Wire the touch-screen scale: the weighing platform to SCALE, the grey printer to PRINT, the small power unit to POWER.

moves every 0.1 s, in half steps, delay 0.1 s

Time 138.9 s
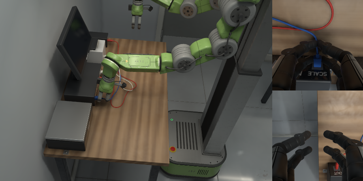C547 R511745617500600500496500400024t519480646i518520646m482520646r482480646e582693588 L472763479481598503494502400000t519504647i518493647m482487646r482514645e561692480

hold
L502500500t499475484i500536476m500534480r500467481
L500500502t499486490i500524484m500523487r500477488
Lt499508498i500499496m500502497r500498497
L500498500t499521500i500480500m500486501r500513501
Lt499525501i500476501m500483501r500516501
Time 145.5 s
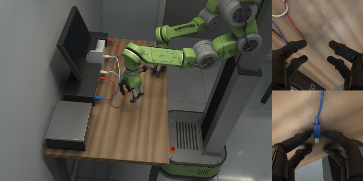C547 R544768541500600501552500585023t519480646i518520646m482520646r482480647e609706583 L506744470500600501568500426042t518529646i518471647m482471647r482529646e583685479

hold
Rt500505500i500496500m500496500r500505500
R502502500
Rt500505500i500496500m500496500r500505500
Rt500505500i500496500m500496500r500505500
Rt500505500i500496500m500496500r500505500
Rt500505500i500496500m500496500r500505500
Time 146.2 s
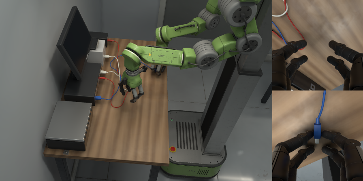C547 R544768541500600501552500585013t519486646i518515646m482515646r482486647e609706583 L506744470500600501568500426042t518529646i518471647m482471647r482529646e583685479

Rt499500500i500501500m500496500r500505500
Rm500496501r500505500
Rm500496501r500506500
R502498502i500499500m500495500
R502494502t500502499i500498499m500498499r500502499
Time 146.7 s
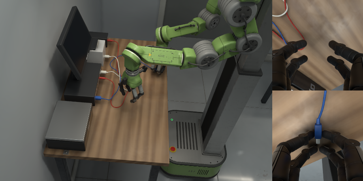C547 R544768541500600501552500585012t518487647i518516647m482510647r482493647e609706583 L506744470500600501568500426042t518529646i518471647m482471647r482529646e583685479

R502490500t501507497i500490496m500491495r500509495
R502480500t501512495i500483493m500484491r500516491
R502472500t500514494i500480492m500480490r500519490
R502460500i500481492
R502452500
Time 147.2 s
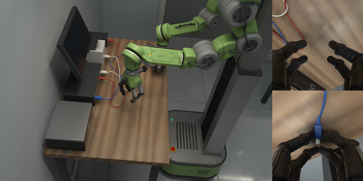C547 R544764541500600500552500585008t519489646i518513646m482507646r482496646e609705583 L506744470500600501568500426042t518529646i518471647m482471647r482529646e583685479

R502456500
R502466500
R502482500
hold
hold
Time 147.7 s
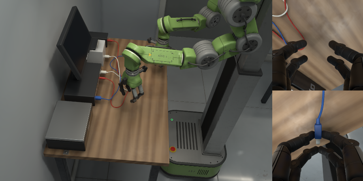C547 R544754541499600500553500585008t518490646i518513646m482506646r482496646e608703583 L506744470500600501568500426042t518529646i518471647m482471647r482529646e583685479

hold
R496496506506510506500
R489494514514522512500
R483492521521536521500
R477490527525546529500
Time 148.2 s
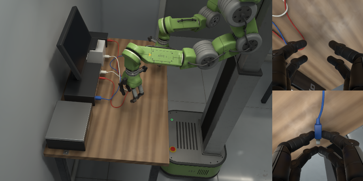C547 R542754543494599508562497578008t518490646i518513646m482506646r482496646e608703583 L506744470500600501568500426042t518529646i518471647m482471647r482529646e583685479

R475490529525548535500
R475490529523546537500
R475490529521546541500
R475490529518546545500 L502496504
R475490531516542547500 L505482518
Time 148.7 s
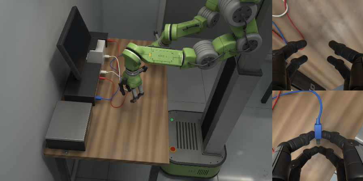C547 R534751552471588537589511543007t518490646i518513646m482506646r482496646e607703583 L506744470500600501568500426042t518529646i518471647m482471647r482529646e583685479

R475490531516540549500 L509462538
R475490531512538550500e496502496 L512446564498500502500e510496512
R477492531510536552500 L515440589496500504500
R475492531510532556500 L516452605496500504500
R475492531508528558500e498504498 L518470613496500504500e503496516
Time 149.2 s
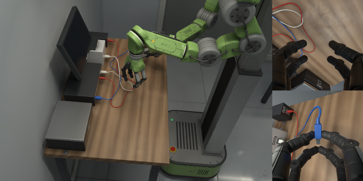C547 R526748562453563562585550513007t518490646i518513646m482506646r482496646e606704582 L508732486497600498568501426042t518529646i518471647m482471647r482529646e586683481

R475494531506526558500e500498500 L520480617496500504500e499502518
R473494531504522560500 L518484619498500504500
R471492531504518562500 L518484619498500504500
R473492531504516564500e496506494 L520484619496502504500e481500533
R475492533502512564500 L520484619496502506500
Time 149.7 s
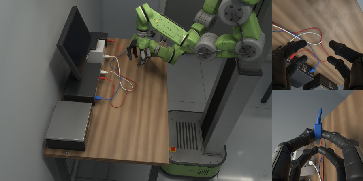C547 R517745571441528576545589502007t518490646i518513646m482506646r482496646e603706579 L513727518493599493568500426042t518529646i518471647m482471647r482529646e585681487

R475494531502508562500 L518484619498500506500
R479494525502504552500 L520484619498500504500
R485496517501500536500 L520484617496500504500
R494498510499500518500 L520484617496500506500
R502498504500500506500 L520482619498500506500
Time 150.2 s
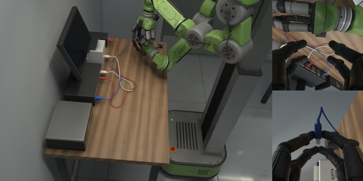C547 R511743578439499579501600502007t518490646i518513646m482506646r482496646e599708575 L518723550488599488567499426042t518529646i518471647m482471647r482529646e578677501

L520482619498500506500
L520482617498500506500
L520482617498500506500
L516488609
L507516574502502504500
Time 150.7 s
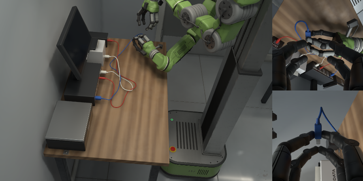C547 R512742578439498579500600502007t518490646i518513646m482506646r482496646e599708575 L523719582483597483568499427042t518529646i518471647m482471647r482529646e573667524

L497548534502502502500
L492560506
L492556492
L494546490
L496532492
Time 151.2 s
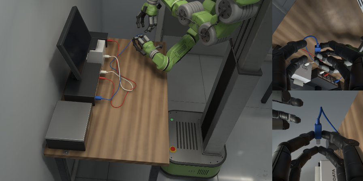C547 R512743578439499579500600502007t518490646i518513646m482506646r482496646e599708575 L522731589483597483568499426042t518529646i518471647m482471647r482529646e571668532

R502500500 L498516496
hold
hold
hold
hold
hold
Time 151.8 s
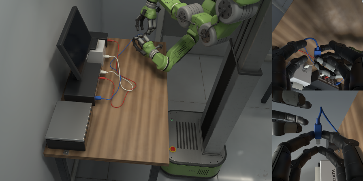C547 R512743578439499579500600502007t518490646i518513646m482506646r482496646e599708575 L521735589482597484567500426042t518529646i518471647m482471647r482529646e570671531

R502498496
L502498496
hold
R500498498
hold
hold
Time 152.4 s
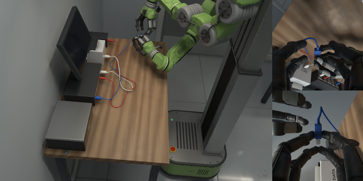C547 R511743578439499579500600502007t518490646i518513646m482506646r482496646e599708575 L521735588482597484567500426042t518529646i518471647m482471647r482529646e570671531

hold
Ri501481492r500518490 L498510496t500495500i500505500m500505500r500495500
Ri501481492 L494522492502500498500
Ri501481492 L494526490t500495500i500505500m500505500
Rt500513494i501481492 L498524492502502498500t500496500i500505500m500505500r500495500
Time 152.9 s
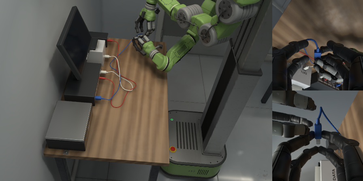C547 R511743578439499579500600502007t518490646i518513646m482506646r482496646e599708575 L521737588483597484567500426035t518525646i518474647m482474647r482526646e570672531

Ri501481492 L500520496t500496500i500505500m500505500
Ri501481492 L500516498t500496500i500505500m500505500r500496500
Ri501481492 L502508498t500496500i500505500m500505500r500496500
Ri501481492 L502502498t500496500i500505500m500505500r500496500
Ri501481492 Lt500496500i500505500m500505500r500496500
